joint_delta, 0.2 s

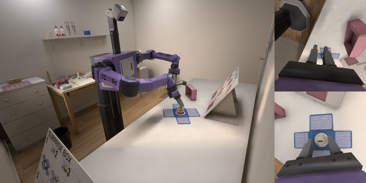R joints 82 27 83 102 -99 -76 -104, 528 6 81, 39 21 -90, 47 -88 0, 50. L joints 73 86 101 119 -49 -85 -33, 419 288 139, 3 -41 -91, 100 6 0, 22. Torso joints 752. Camera 672 -899 552, -44 82 -37, 90 44 -9

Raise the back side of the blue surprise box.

R514506523494551465513500 L502365488433410543593496
